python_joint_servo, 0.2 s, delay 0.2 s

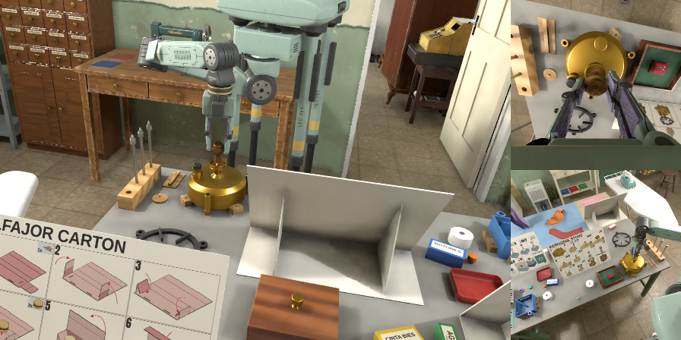R joints 58 105 -69 119 -66 100 -134, 607 36 972, 0 0 -100, -35 94 0, 36. Torso joints 618. Base. Camera 1593 509 1485, -83 -30 -47, -38 92 7
arm.servo_j([1.008, 1.824, -1.200, 2.086, -1.159, 1.751, -2.336])
arm.gripper.move(0.036)
torso.move(0.618)
base.move(0.000, 0.000, 0.000)

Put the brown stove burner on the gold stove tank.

arm.servo_j([1.025, 1.857, -1.235, 2.096, -1.150, 1.700, -2.063])
arm.gripper.move(0.026)
